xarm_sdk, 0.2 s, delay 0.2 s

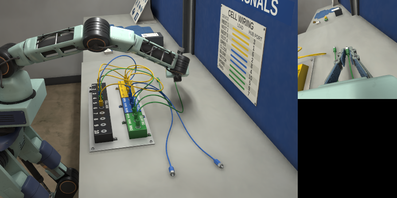R 674 279 66, 1 86 -51, 100 0 2, 15. Base. Camera 518 -1192 687, 2 89 -45, 100 -4 -3
arm.set_servo_cartesian([673.8, 279.5, 66.1, 177.5, -59.5, 92.2])
arm.set_gripper_position(94)
base.move(0.0, 0.0, 0.0)

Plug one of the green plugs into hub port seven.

arm.set_servo_cartesian([651.7, 258.9, 176.4, 149.3, -48.8, 126.2])
arm.set_gripper_position(0)
base.move(0.1, 0.0, 0.0)
